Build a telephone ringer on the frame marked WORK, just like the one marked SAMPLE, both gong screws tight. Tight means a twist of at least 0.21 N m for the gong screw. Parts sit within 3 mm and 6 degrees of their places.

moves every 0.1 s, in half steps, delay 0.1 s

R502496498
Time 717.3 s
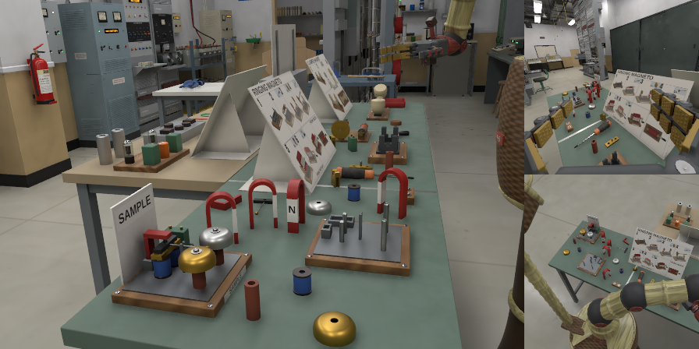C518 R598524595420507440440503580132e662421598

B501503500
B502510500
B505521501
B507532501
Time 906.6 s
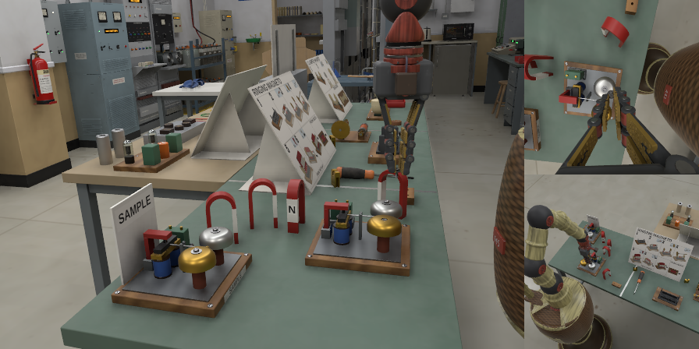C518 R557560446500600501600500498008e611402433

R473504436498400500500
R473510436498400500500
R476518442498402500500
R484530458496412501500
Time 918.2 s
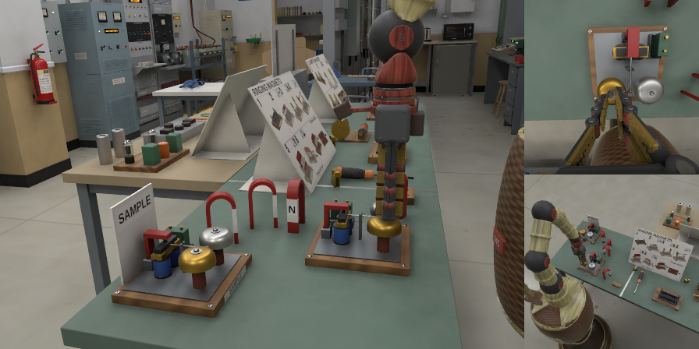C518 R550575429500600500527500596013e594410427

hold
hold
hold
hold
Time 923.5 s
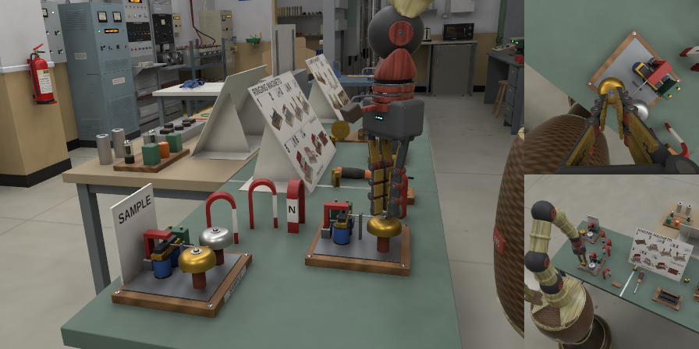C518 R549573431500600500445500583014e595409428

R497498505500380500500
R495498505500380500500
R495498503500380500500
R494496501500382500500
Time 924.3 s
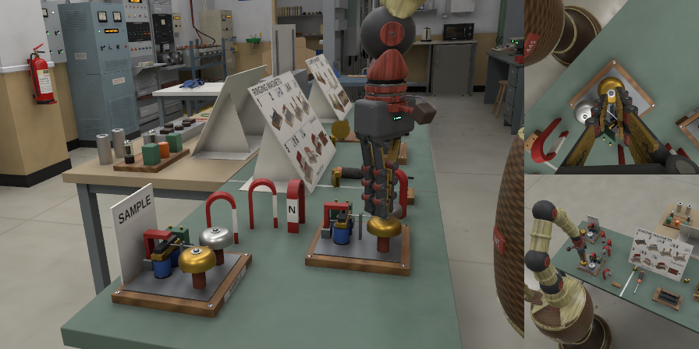C518 R547573431500600500421500438014e594410428

R499498496500382500500
R501496496500382500500
R501496494500382500500
R503496493498380500500
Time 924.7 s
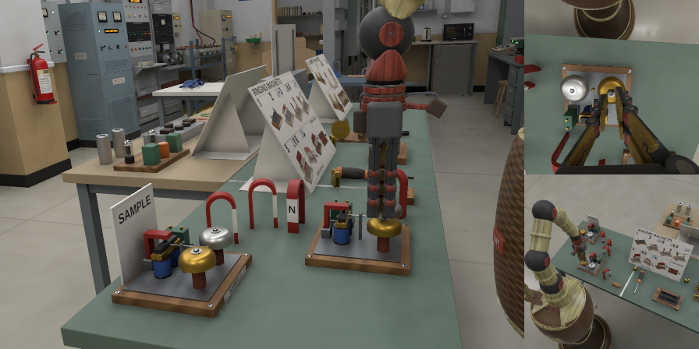C518 R546573430500600500492500400014e593410428

R505498495498380500500
R507498496500380500500
R507498496500380502500
R507496496500382502500
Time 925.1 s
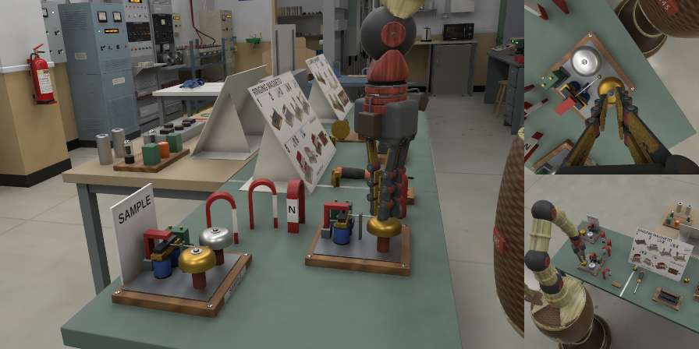C518 R547573429500600500568500427014e594410427

R508496498500382500500
R508496500500380500500
R508498500500380500500
R509498502500382500500
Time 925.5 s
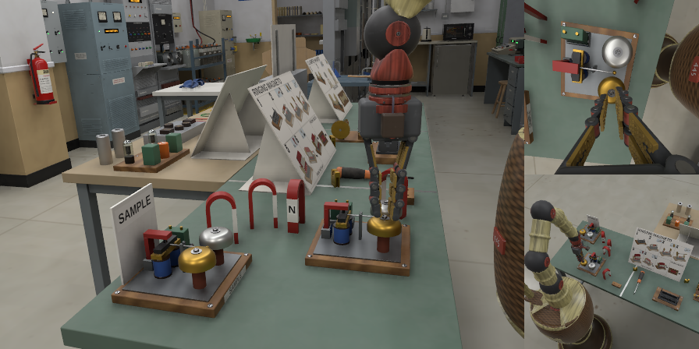C518 R548573428500600500600500500014e594410427

R509498504500382500500
R509496506500380500500
R507498507500384500500
R505498505500400500500
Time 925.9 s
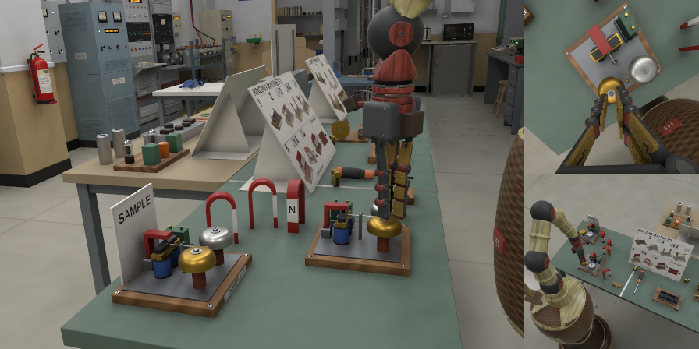C518 R549573429500600500568500573014e595410427

R505502505500420500500
R505502503500452500500
R505504503
R502502502
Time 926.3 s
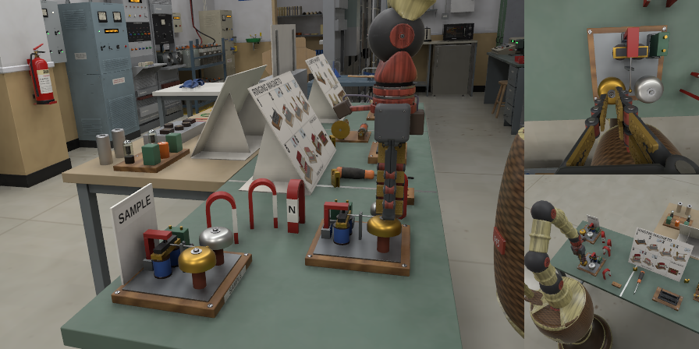C518 R550574429500600500527500596014e595410427

R502502502
hold
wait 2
R502498502498500500486
hold
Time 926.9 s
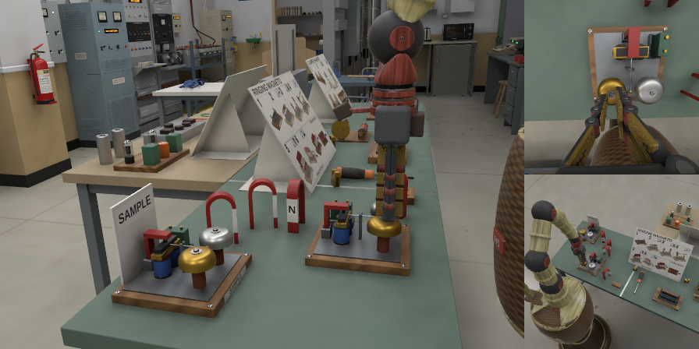C518 R550575429500600500527500596014e594410427

hold
hold
hold
hold
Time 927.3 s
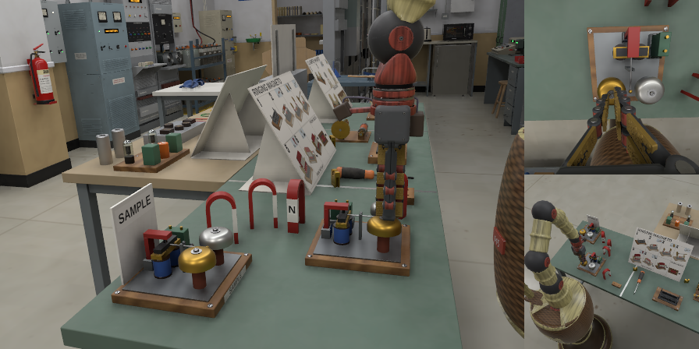C518 R550575429500600500527500596008e594411427

hold
hold
R502496500500516500500
R502496498500542500500
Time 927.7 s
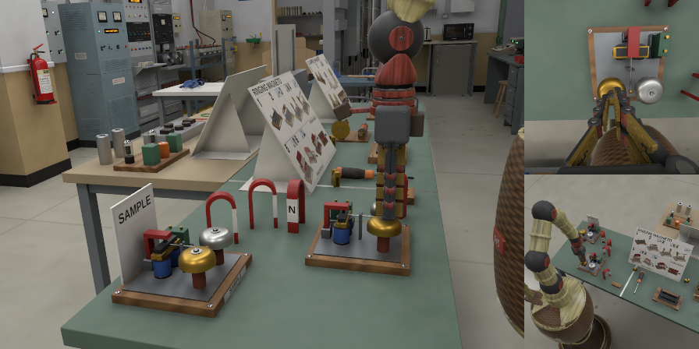C518 R550575429500600500527500596007e594411427

R500496498500572500500
R499496496500596500500
R497496496500612500500
R495496497500618502500
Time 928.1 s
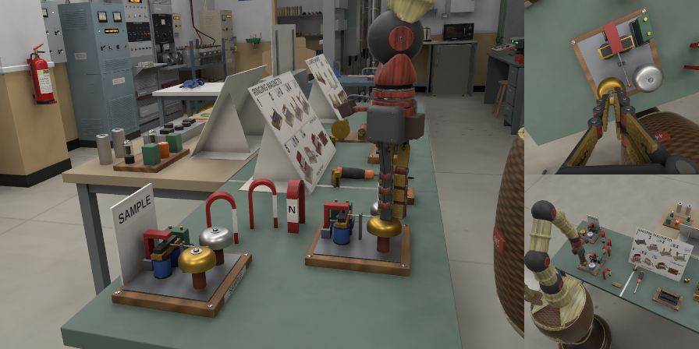C518 R549575429501600500565500576007e594411427

R496496499500620502500
R494496499498620502500
R494496501498620500500
R495496503498620500500
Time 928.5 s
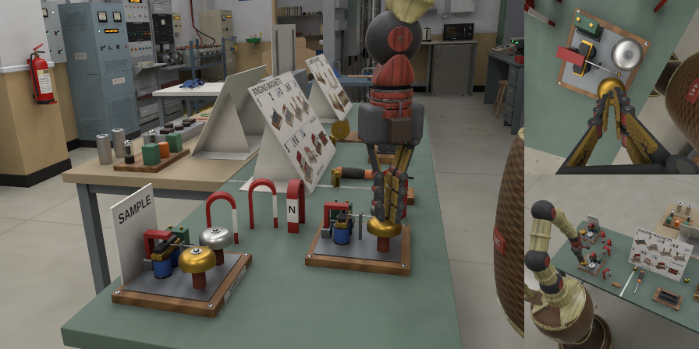C518 R548575428500600500600500503007e593411427

R495496503500618500500
R495496505500618500500
R497496507500618500500
R497496507500620502500
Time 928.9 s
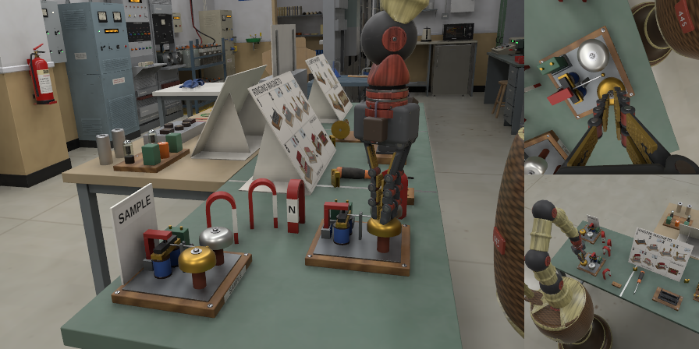C518 R547575429500600500577500437007e592411427

R500496508500620502500
R502496508500620500500
R502496508500620500500
R504496507500618500500
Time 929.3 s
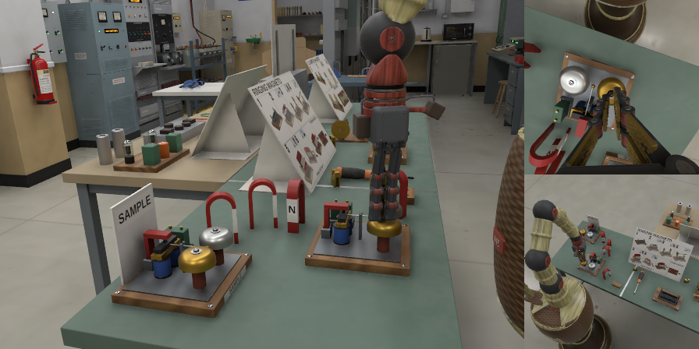C518 R546575430500600500495500400007e592411428

R505496507500618502500
R505496507500620502500
R507496505500620500500
R509496504500620500500
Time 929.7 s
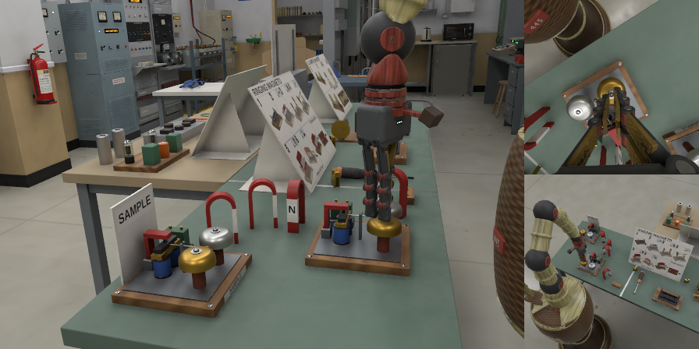C518 R547575431500600500424500435007e592411428

R509496502500618500500
R508496500500620500500
R508496500500620500500
R508496498500620500500
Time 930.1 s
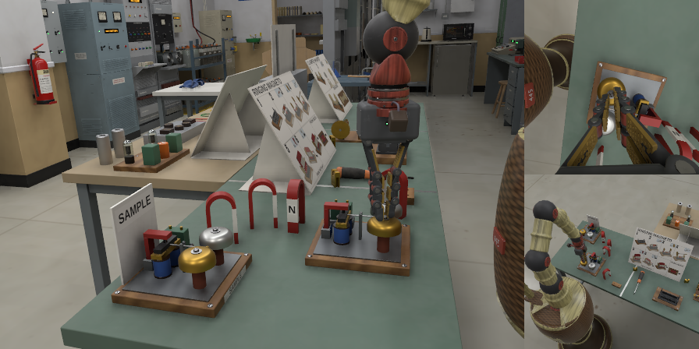C518 R548575432500600500401500512007e593411428

R507496496500618500500
R507496496498618500500
R505496495498608500500
R503496495500592500500
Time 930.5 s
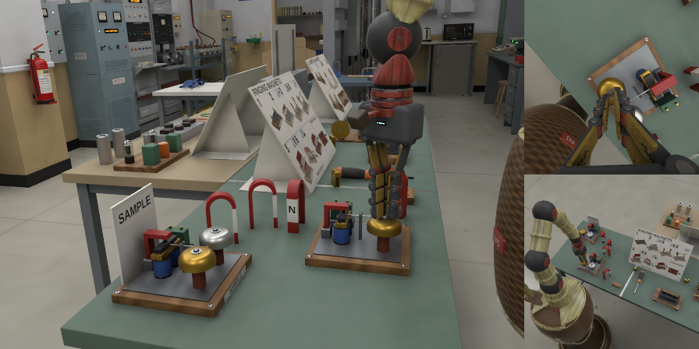C518 R549575431500600500434500575007e594411428

R504496497500564500500
hold
R502494502498508500500
hold
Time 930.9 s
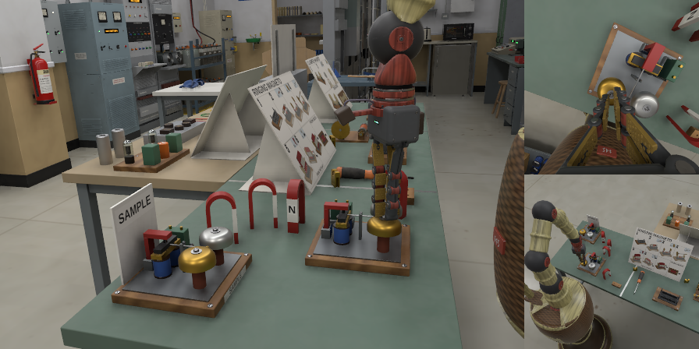C518 R550575430500600500485500599007e594411428

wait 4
R502492502
hold
hold
R502492502500500502510
R502492502500500502506
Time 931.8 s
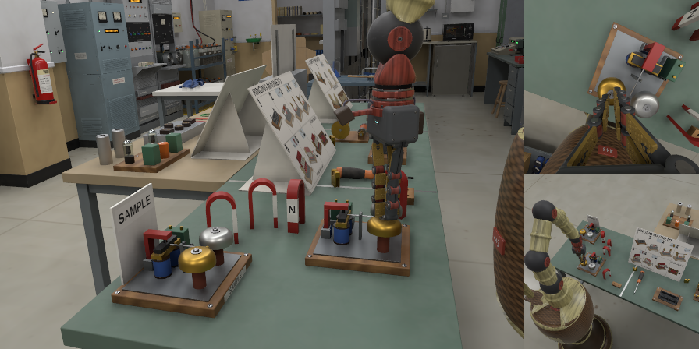C518 R550575430500600500485501599007e594411428

hold
R502492502500500500500
hold
hold
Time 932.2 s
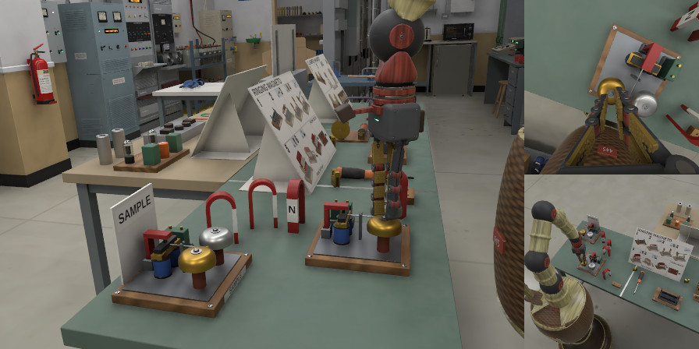C518 R550574430500600500485500599013e595410428

R502496502
R502492502
R502490502500486500500
R503490504500460500500
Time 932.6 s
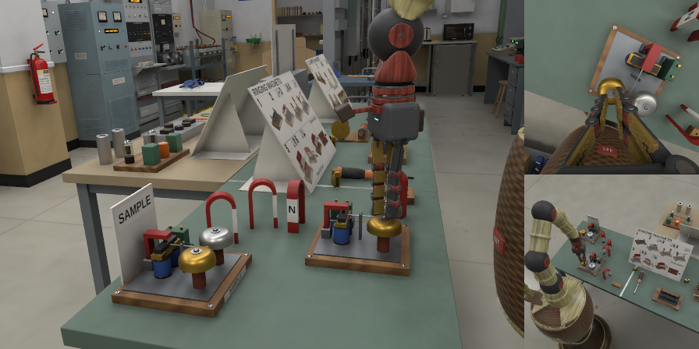C518 R550574430500600500485500599013e595410428

R501494506500428500500
R499496506500402500500
R497498507500386500500
R497496507500382500500
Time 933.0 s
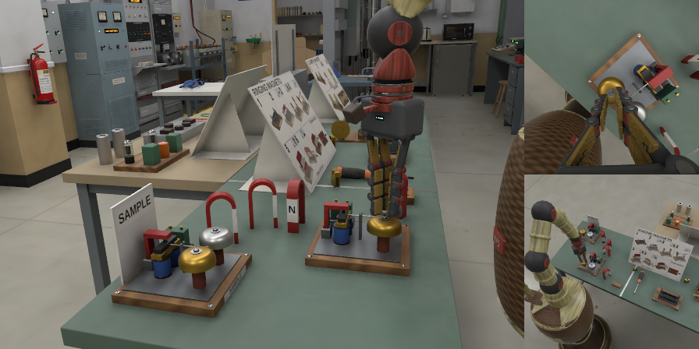C518 R549573431500600500437500577013e595409428

R497496505500380500500
R496496503500380500500
R494498501500380500500
R494498501500382500500
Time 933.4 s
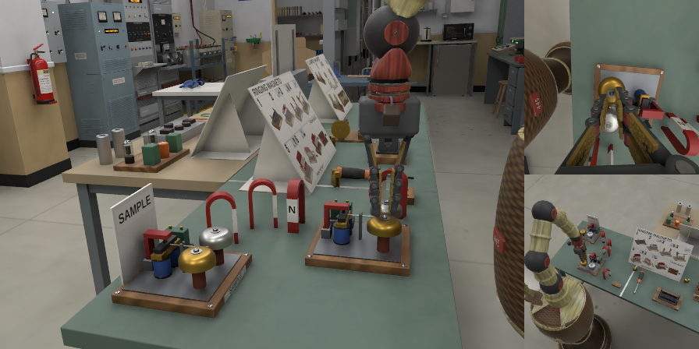C518 R548573432500600500400500506013e595410428

R496498501500382500500
R498496498500382500500
R497496496498380500500
R497496495498380500500
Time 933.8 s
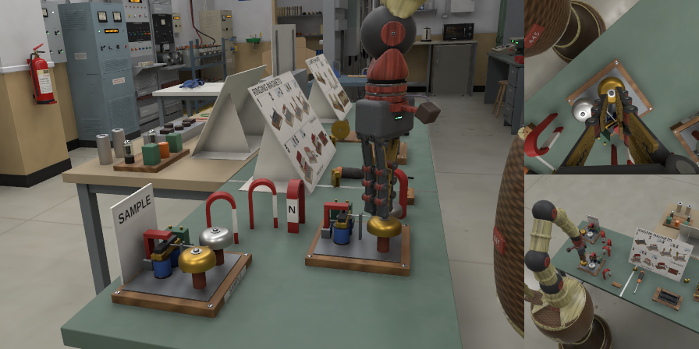C518 R547573431500600500428500431013e594410428

R499498496500380500500
R501498496500380500500
R503498493500382500500
R503496493500382500500
